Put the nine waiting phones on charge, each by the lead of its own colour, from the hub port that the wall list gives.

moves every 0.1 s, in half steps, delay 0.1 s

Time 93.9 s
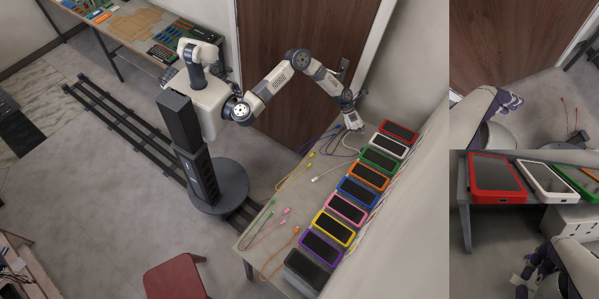C557 R645814477536593508521501402001t518533608i519554608m507544566r490542559l478541553e560721510 L482831562506574433432454443096t515512623i521394624m504394625r487393622l472396602e390824566

R478392485504512500500
R478400483507518500500t500503497
R477426484510526499500i501495498m500500499l501500499
R475456483513532498500t500505496i501494497m500500498r499501499
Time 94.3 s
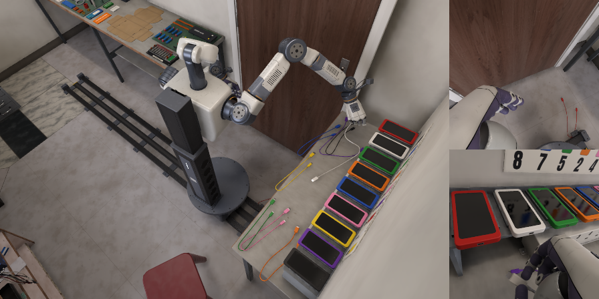C557 R641793474538592509511505401002t518533607i519555608m507545565r490542558l478541553e552703505 L482831562506574433432454443096t515512623i521394624m504394625r487393622l472396602e390824566

R477480484514536499500t500504497i501495498r499501498l500501498
R478492485514538499500t501503497i501496498
R478496485514538499500
R478498485514536499500m500500501r500500501l501499501
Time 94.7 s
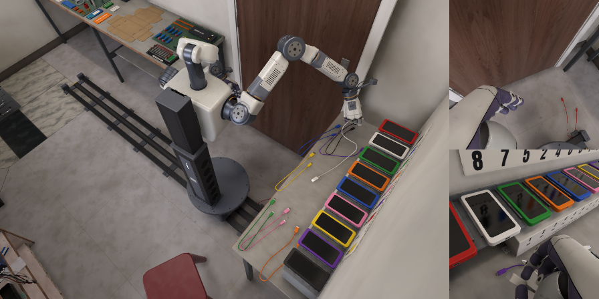C557 R636788470541591507484515402002t518533607i519555608m507545564r489543556l478542551e550698502 L482831562506574433432454443096t515512623i521394624m504394625r487393622l472396602e390824566

R481502485514536499500t500503497
R484506484514538499500i500497499
R489512480514538499500
R493520475513534498500
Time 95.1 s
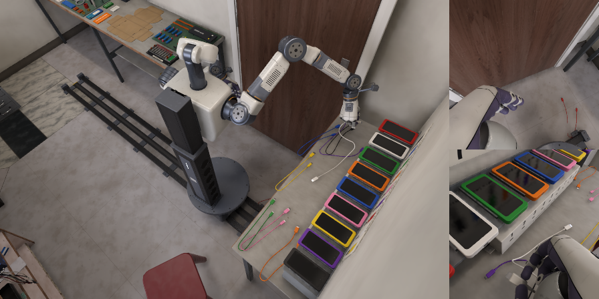C557 R632789467544590505460525412002t518533607i519555608m507545564r490543557l479541552e551697499 L482831562506574433432454443096t515512623i521394624m504394625r487393622l472396602e390824566

R508536470510522499500
R522548469504512500500
R519536479
R509514492
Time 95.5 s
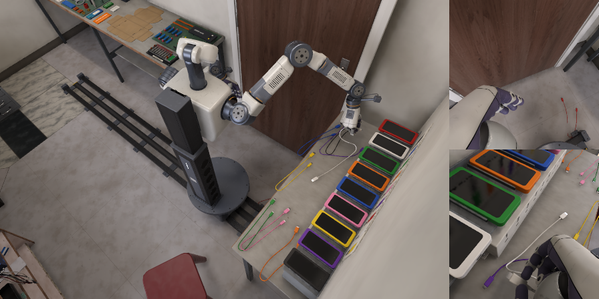C557 R635797461545589504447530421002t518533607i519555609m507545564r490543557l479541552e558702495 L482831562506574433432454443096t515512623i521394624m504394625r487393622l472396602e390824566

hold
hold
hold
R502502501
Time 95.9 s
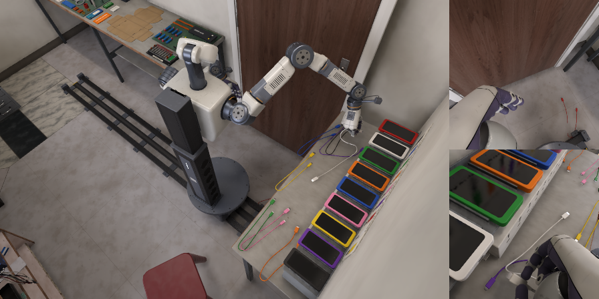C557 R635797461545589504447530420002t518533607i519555609m507545564r490543557l479541552e559702495 L481831562506574433432454443096t515512623i521394624m504394625r487393622l472396602e390824566

R502502501
R502502501
hold
hold
hold
